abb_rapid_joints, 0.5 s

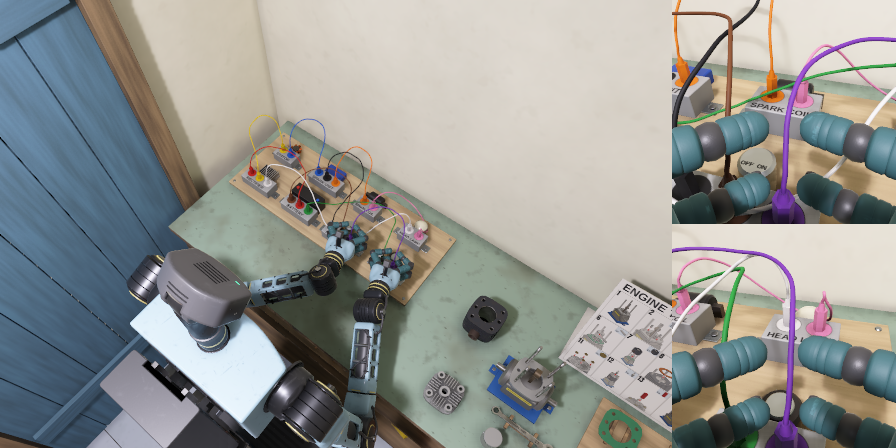R joints 5 17 -26 109 -13 -31 120, 590 -102 108, 94 25 -21, 26 -97 0, 13, tips 19 -15 109, 19 14 109, -19 16 109, -19 -15 109. L joints 16 0 -45 92 -58 -66 159, 587 53 108, 95 25 -21, 25 -97 0, 13, tips 19 15 109, 19 -15 109, -19 -15 109, -19 15 109. Torso joints 697. Base. Camera -46 -428 1408, 40 34 -85, 61 -79 -3
T_ROB_R: MoveAbsJ [4.6,16.7,-26.1,109.1,-13.1,-31.5,120.4], vmax, fine, tool0;
T_ROB_R: g_MoveTo 13.3;
T_ROB_R: Set_thumb [18.6,-15.2,108.7];
T_ROB_R: Set_index [18.6,14.3,108.8];
T_ROB_R: Set_middle [-18.6,15.9,108.8];
T_ROB_R: Set_ring [-18.6,-15.3,108.9];
T_ROB_L: MoveAbsJ [16.5,-0.1,-45.4,92.3,-58.3,-66.3,159.1], vmax, fine, tool0;
T_ROB_L: g_MoveTo 13.4;
T_ROB_L: Set_thumb [18.6,14.9,109.4];
T_ROB_L: Set_index [18.6,-14.7,109.3];
T_ROB_L: Set_middle [-18.6,-14.9,109.2];
T_ROB_L: Set_ring [-18.6,14.7,109.1];
Set_torso [696.6];
Set_base [0.0,0.0,0.0];

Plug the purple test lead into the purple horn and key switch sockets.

T_ROB_R: MoveAbsJ [-1.7,20.1,-24.8,120.2,-12.6,-35.7,120.2], vmax, fine, tool0;
T_ROB_R: g_MoveTo 12.8;
T_ROB_R: Set_thumb [18.6,-14.4,109.2];
T_ROB_R: Set_index [18.6,14.6,109.1];
T_ROB_R: Set_middle [-18.6,15.2,108.7];
T_ROB_R: Set_ring [-18.6,-14.3,108.9];
T_ROB_L: MoveAbsJ [12.2,-0.2,-47.9,101.0,-60.3,-71.0,155.0], vmax, fine, tool0;
T_ROB_L: g_MoveTo 12.5;
T_ROB_L: Set_thumb [18.6,14.2,109.4];
T_ROB_L: Set_index [18.6,-14.4,109.5];
T_ROB_L: Set_middle [-18.6,-14.9,109.0];
T_ROB_L: Set_ring [-18.6,14.4,109.4];
